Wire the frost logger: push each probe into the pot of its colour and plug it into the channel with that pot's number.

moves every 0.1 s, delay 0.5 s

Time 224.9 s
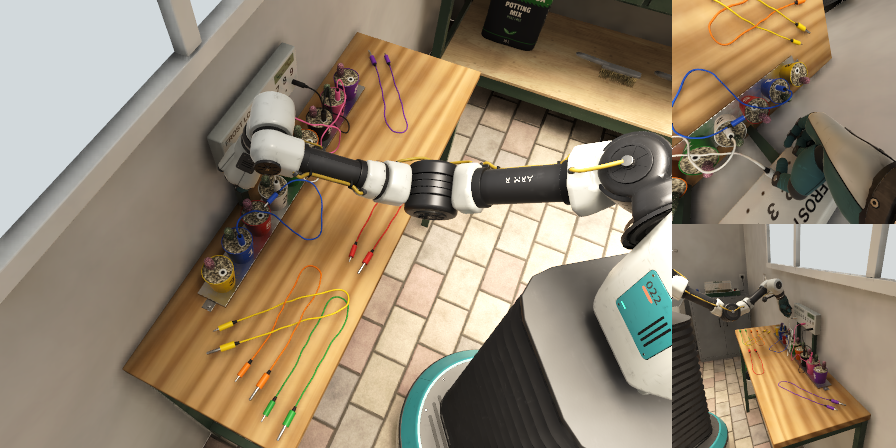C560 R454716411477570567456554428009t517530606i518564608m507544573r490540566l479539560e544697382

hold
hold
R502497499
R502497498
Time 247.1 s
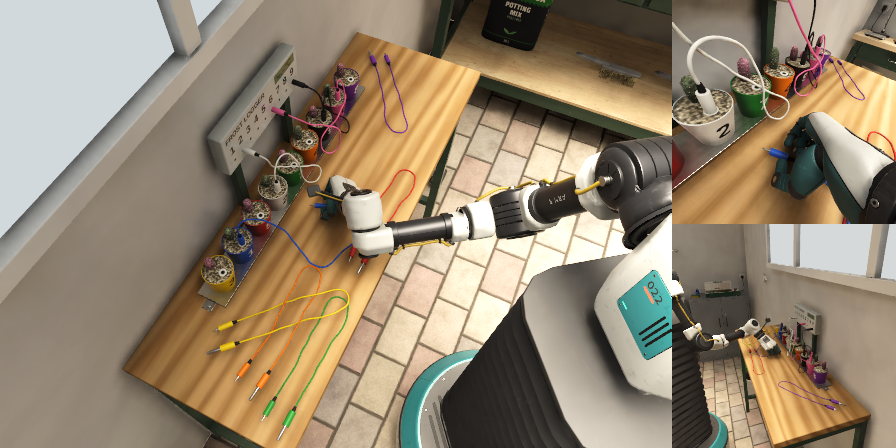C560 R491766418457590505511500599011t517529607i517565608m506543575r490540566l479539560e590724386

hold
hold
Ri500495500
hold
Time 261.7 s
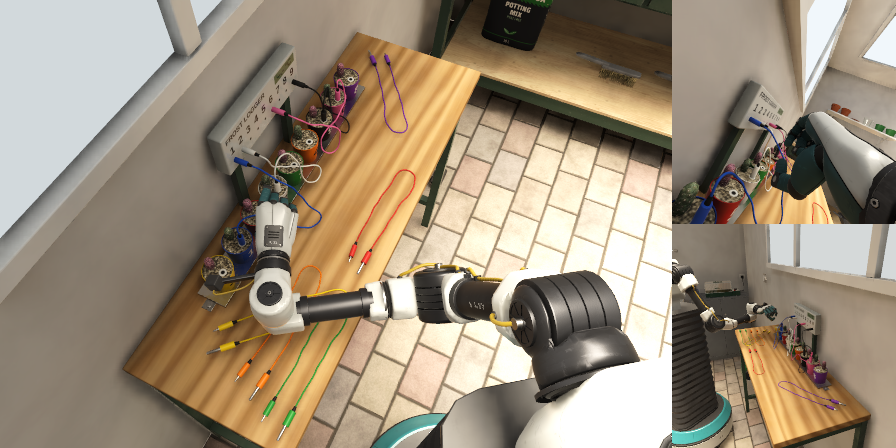C560 R465724386484566573504426567011t518529607i517565608m507544574r490540566l478539560e552722341

R495522470482481499500
R495522470482481499500
R495522470482480498500
R495522470482480498500
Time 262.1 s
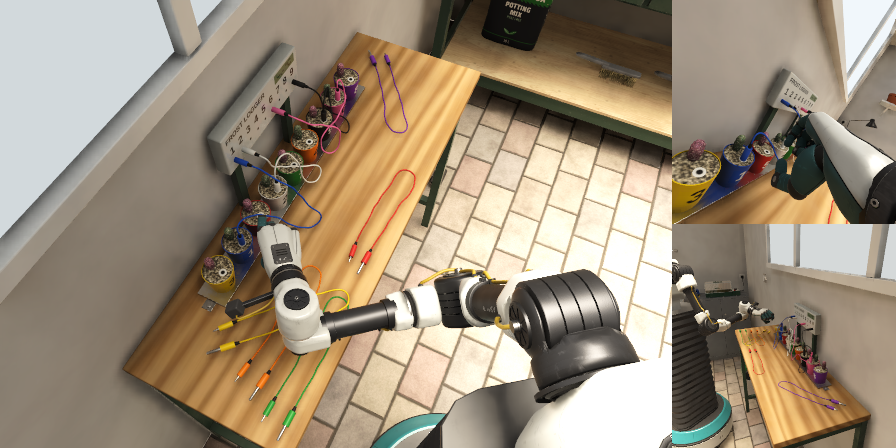C560 R463734372469583547482447582011t518529607i517565608m507544574r490540566l478539560e562723341

R495522470482481499500
R495521473483483499500
R496519476485484499500
R496515481488487499500
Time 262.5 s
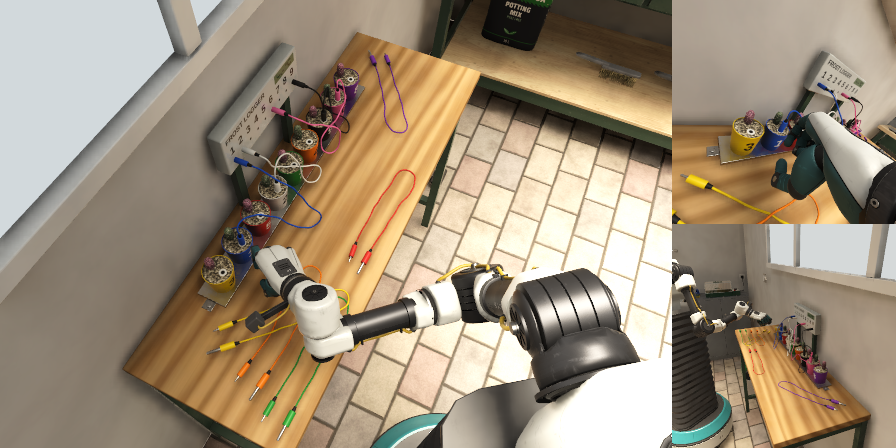C560 R461745358462592514457470585011t518529607i517565608m507544574r490540566l478539560e569721345

R497511486491491499500
R498505492495495499500
hold
hold
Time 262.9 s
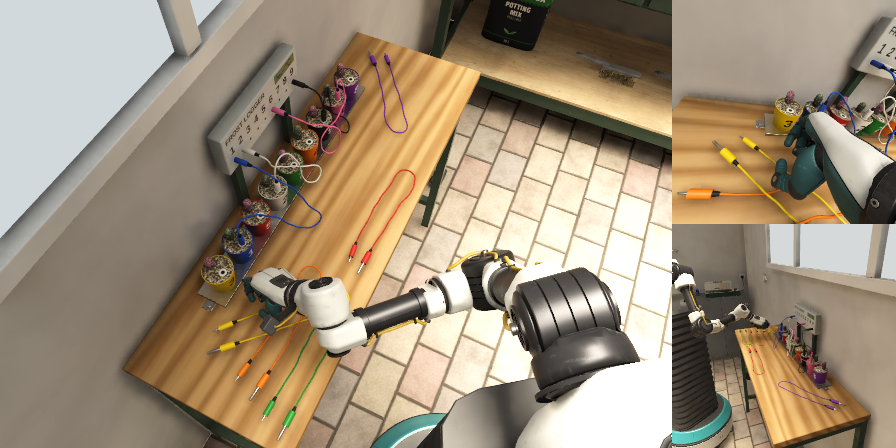C560 R459754345465592480435491575011t518529607i517565608m507544574r490540566l478539560e572718350

hold
hold
hold
R499500499
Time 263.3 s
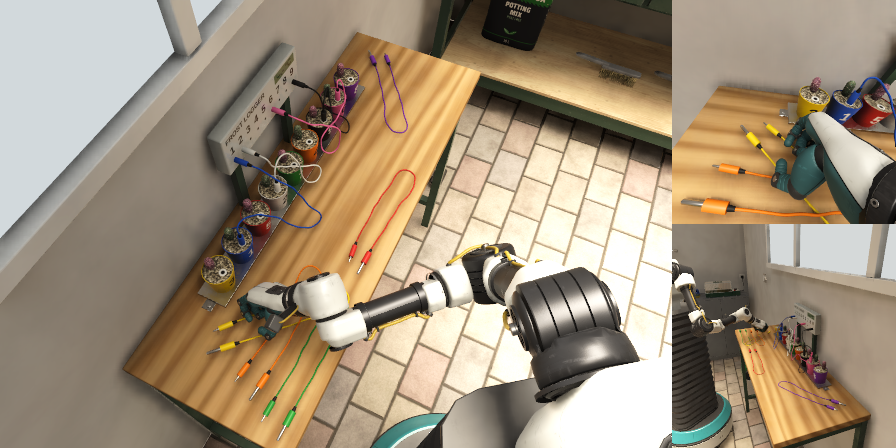C560 R458759340469589466426500567011t518529607i517565608m507544574r490540566l478539560e571717351

R498500499
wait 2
R500499499
hold
B496498497
B488495491
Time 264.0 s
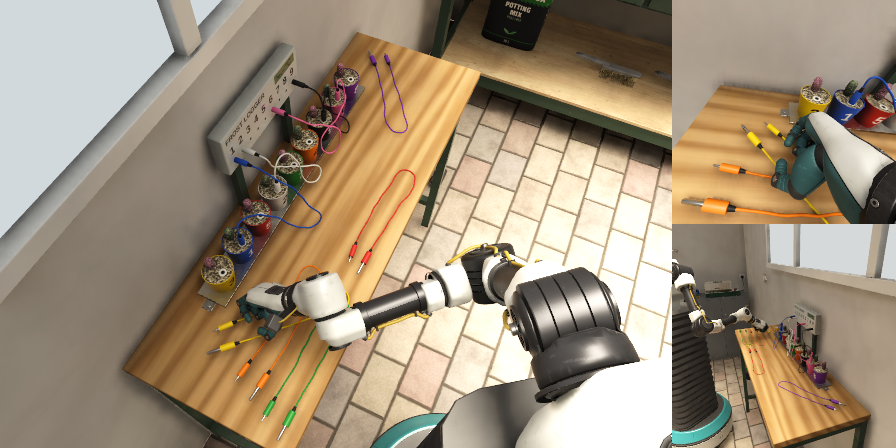C560 R458759340469589467426500567011t518529607i517565608m507544574r490540566l478539560e571718351

B479491484
B471488477
B464485472
B459483468
B456482466
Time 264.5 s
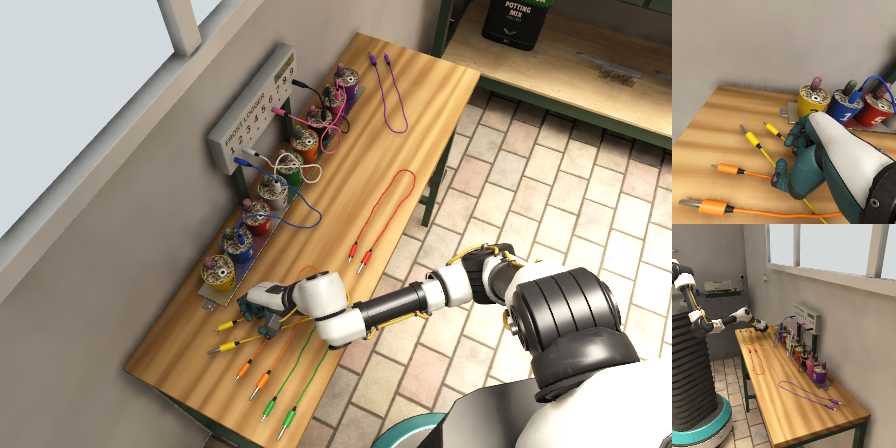C560 R459759342469589467427500568011t518529607i517565608m507544574r490540566l478539560e574718352

B456482466
B457483467
B461484469
B467486474
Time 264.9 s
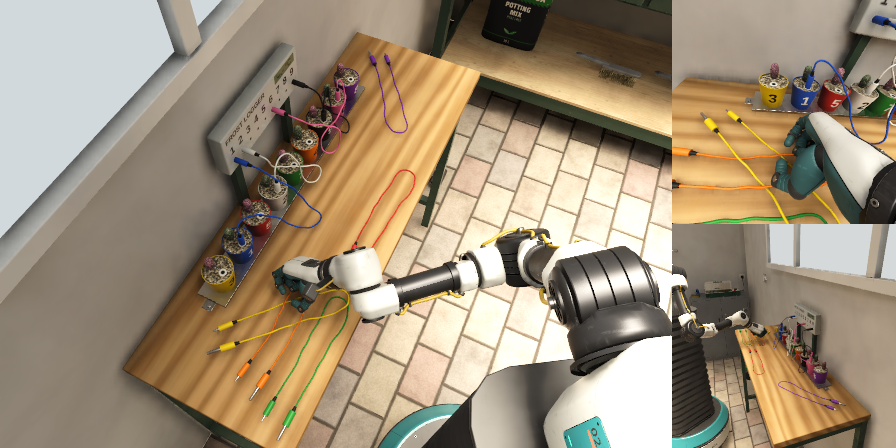C560 R481759361467589470433500574011t518529607i517565608m507544574r490540566l478539560e596717362

B473489479
B481492485
B490495492
hold
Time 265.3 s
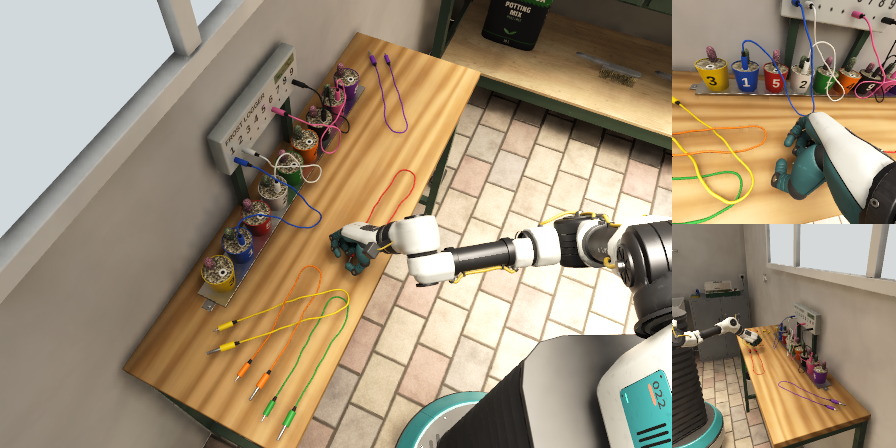C560 R509759381463589473441500580011t518529607i517565608m507544574r490540566l478539560e622718369

hold
hold
hold
hold
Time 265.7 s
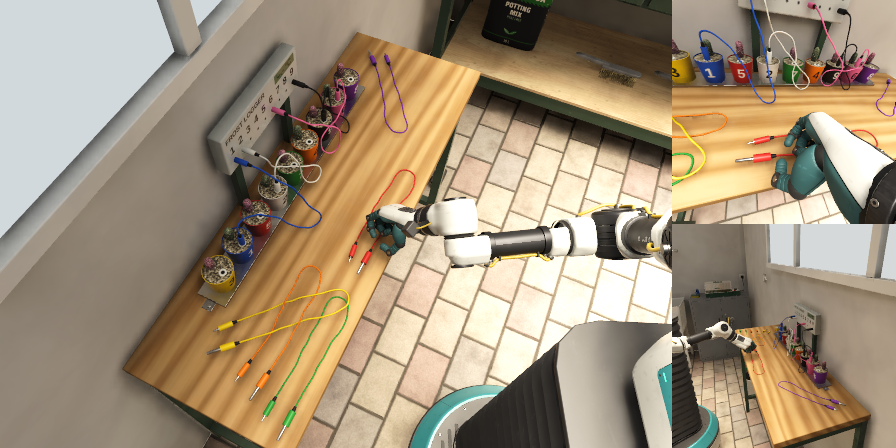C560 R524759389462589475445500583011t518529607i517565608m507544574r490540566l478539560e635718372

hold
hold
hold
hold
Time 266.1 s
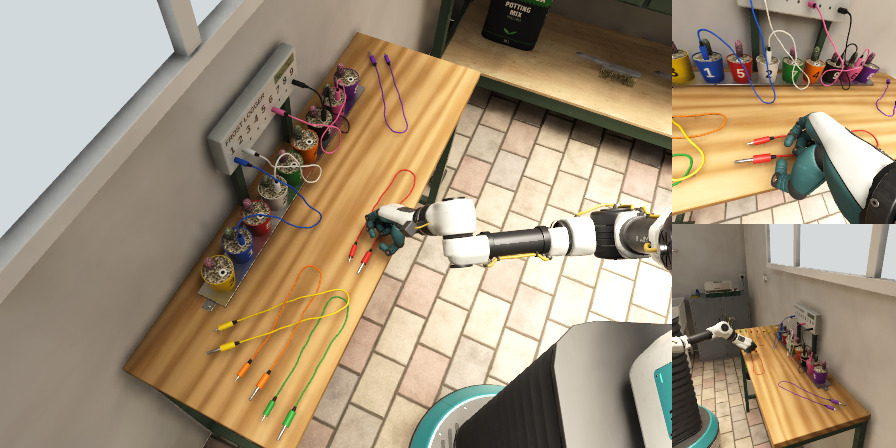C560 R522759389462589475444500583011t518529607i517565608m507544574r490540566l478539560e635718373

R493504495500499500500
R488509491500497500500
R486511489500497500500
R487512489500497500500
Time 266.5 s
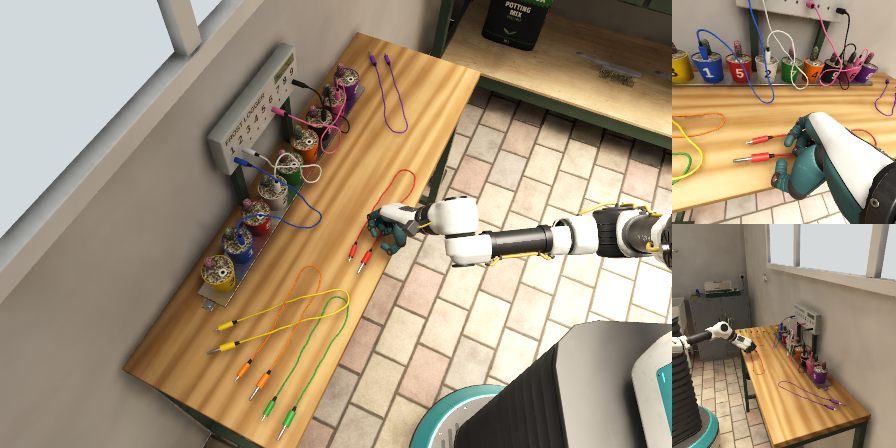C560 R523759389462589475445500583011t518529607i517565608m507544574r490540566l478539560e635718373

R491511492
R496510495
R499509497
R500508498
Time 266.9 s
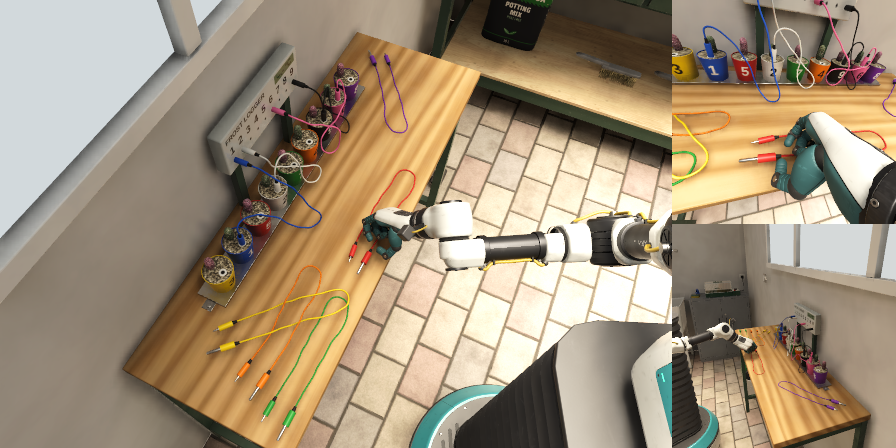C560 R519762387463589474442500581011t518529607i517565608m507544574r490540566l478539560e631722367

hold
hold
R500502500
hold
